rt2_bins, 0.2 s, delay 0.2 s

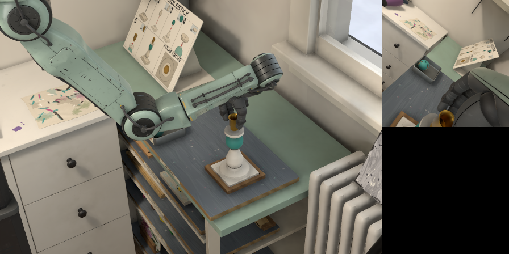R 596 -22 234, 0 0 -100, 0 100 0, 32, tips 19 31 149, 31 82 150, 8 82 150, -13 48 80. Camera -182 -1265 1356, 36 70 -62, 87 -49 -5

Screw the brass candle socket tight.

0 127 129 128 128 128 119 233 128 125 128 128 127 128 128 125 128 128 128 128
